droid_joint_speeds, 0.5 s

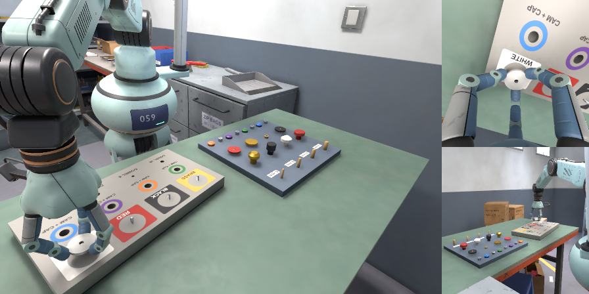R joints 28 61 49 4 63 -129, 583 -324 58, 0 0 -100, -16 99 0, 33, tips 0 -24 146, 22 13 146, -21 12 146. Torso joints 282. Base. Camera 922 -316 383, -70 53 -47, 59 81 4

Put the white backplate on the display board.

[0.00, 0.03, -0.05, 0.00, 0.01, 0.00, 0.87, 0.000, 0.000, 0.000, 0.000, 0.000, 0.000, 0.000, 0.000, 0.000, 0.000, 0.000, 0.000, 0.000]
